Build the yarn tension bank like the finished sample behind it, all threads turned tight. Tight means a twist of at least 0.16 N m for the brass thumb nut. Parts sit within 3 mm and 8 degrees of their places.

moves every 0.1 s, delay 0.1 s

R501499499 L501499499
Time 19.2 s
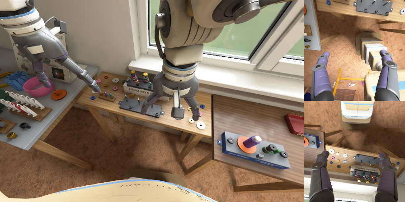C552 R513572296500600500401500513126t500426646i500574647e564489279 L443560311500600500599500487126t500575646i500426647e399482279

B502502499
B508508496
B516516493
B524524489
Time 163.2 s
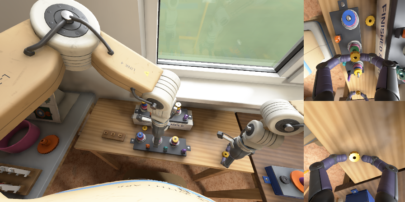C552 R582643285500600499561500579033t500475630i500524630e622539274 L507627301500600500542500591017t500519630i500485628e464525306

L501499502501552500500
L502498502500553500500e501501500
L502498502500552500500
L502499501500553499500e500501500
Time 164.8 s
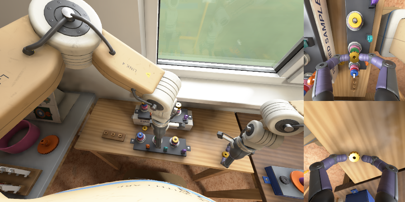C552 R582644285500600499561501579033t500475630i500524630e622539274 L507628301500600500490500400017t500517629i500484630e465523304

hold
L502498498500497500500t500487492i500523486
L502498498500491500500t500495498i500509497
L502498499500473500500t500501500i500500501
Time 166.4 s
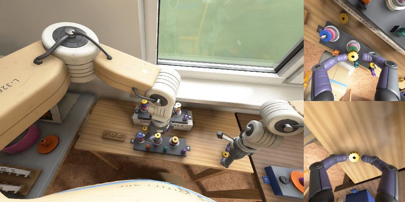C552 R582644285500600499561501579033t500475630i500524630e622539274 L508627301500600500577500564029t500523630i500477631e460534308

L499498499501446500500e501503500
L499498499501445500500e501500499
L499498499500445499500e499498500
L499499498500446499500e500499500
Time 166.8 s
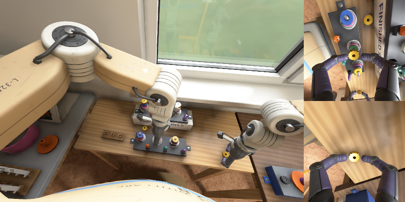C552 R582643285500600499561501579033t500475630i500524630e622539274 L508627301500600501518499598029t500523630i500478631e460534308

L499499498500446500500e500502499
L499498499500446500500e501499499
L499499499500445500500
L499499499500445499500e500498500
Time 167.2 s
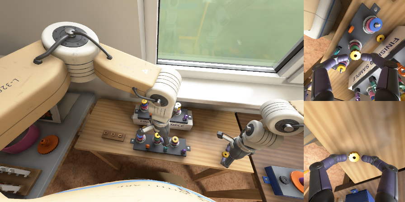C552 R582644285500600499562500579033t500475630i500524630e622539274 L508627301500600500434500575029t500523630i500478631e460534308

L499499499500446499500
L499498499500447500500e501499499
L499498499500447500500
L500498499500446500500t500499500e501499499
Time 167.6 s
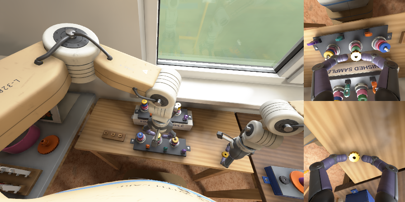C552 R582644285500600499562500579033t500475630i500524630e622540274 L508627301500600500401500515029t500524630i500478631e460534308

L499499499500445499500
L499499499500445499500e500501501
L499498500500450500500e500498499
L499498500500467500500t500499499
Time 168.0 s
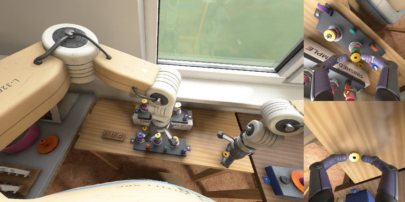C552 R582643285500600499561501579033t500475630i500524630e622539274 L508627301500600500420500440029t500523630i500478631e460535308

L499499499
hold
L499499499
Lt500495500i500505500
L499499499500503500500t500500501
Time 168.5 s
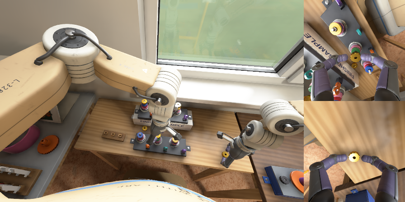C552 R582644285500600499561501579033t500475630i500524630e622539274 L508627301500600500433500426028t500523630i500478631e460535308

L499499499500505500500i500505500
L499499500501504500500t500502500i500505500
Li500505500
Li500505500
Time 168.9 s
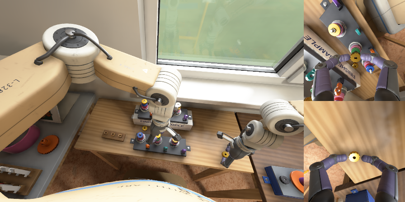C552 R582644285500600499561501579033t500475630i500524630e622539274 L508627301500600501430500429022t500523630i500484631e460534308

L499499499500504500500i500502500
L499499499500522500500t500492497i500508495
L499499499500542500500t500487494i500515490e504488498
L499498499500552500500t500483492i500521486
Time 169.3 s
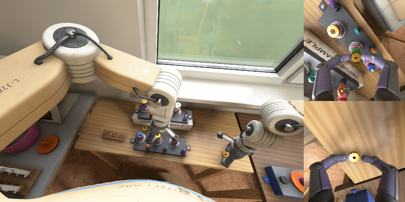C552 R582644285500600499561501579033t500475630i500524630e622539274 L508627301500600500416500446019t500522630i500486630e461532307

L499498500500555500500t500483491i500522485
L499498500500554500500t500482490i500525482
L500499501500554500500t500480488i500526480
L500499502500554500500e506485495
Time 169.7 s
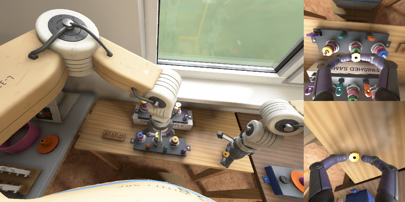C552 R582643285500600499561500579033t500475630i500524630e622539274 L508627301500600500401500513018t500521630i500486630e462528307

L501499502500555500500e504490497
L502499502501555500500
L502499503501554500500e501501500
L503499503500555500500
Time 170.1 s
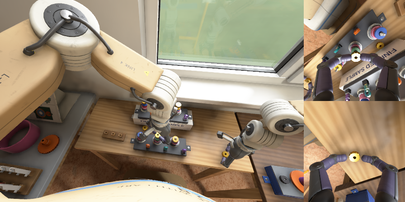C552 R582643286500600499561500579033t500475630i500524630e622539274 L507627300500600500439500579018t500521630i500486630e464524306

L504499502500555500500e501502500
L504499502500554499500e499502501
L505499501500554499500e502501499
L505499501500555499500e502502499
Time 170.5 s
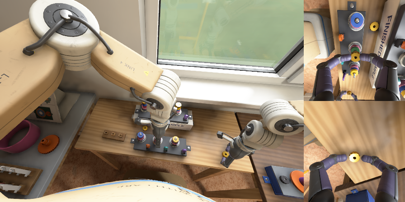C552 R582643286500600499561500579033t500475630i500524630e622539274 L507627301499600500515500599018t500520630i500485630e464524306

L506499500500554499500e502500499
L506499499500555499500e502500499
L505499498501555499500e504502498
L505499498500554499500e504502498
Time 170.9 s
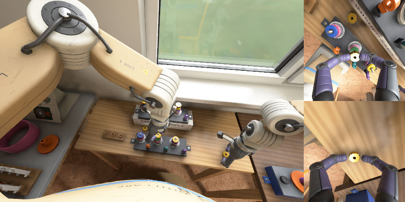C552 R582643285500600499561500579033t500475630i500524630e622539274 L507627301499600500582501558018t500519629i500484630e464524305

L505499498500554500500e503502499
L504499497500555499500t500484489e502502499
L504499497500555499500e501504500
L504499497500555499500e502502499
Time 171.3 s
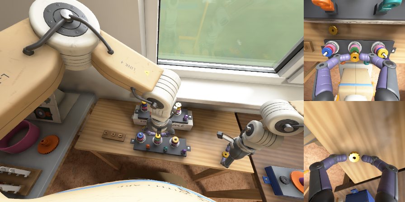C552 R582644285500600499561500579033t500475630i500524630e622539274 L507627301499600500598501482018t500518629i500484630e464524305

L503499497500554499500e500501500
L503499497499555500500e501504500
L503499497499556500500i500530478
L502499497499555500500
